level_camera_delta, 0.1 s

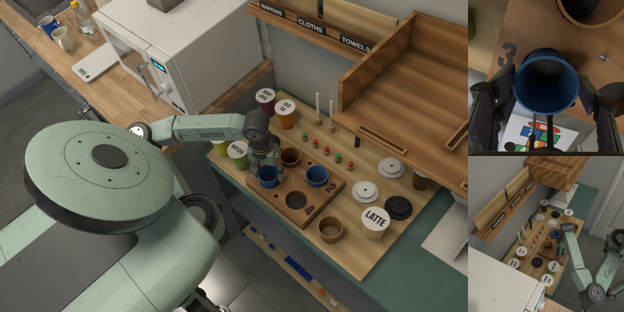R -104 1033 670, 0 100 0, 92 0 -38, 69. Base. Camera 1128, -17 79 58, 98 21 0

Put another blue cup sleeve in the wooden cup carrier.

R500514500500500500498
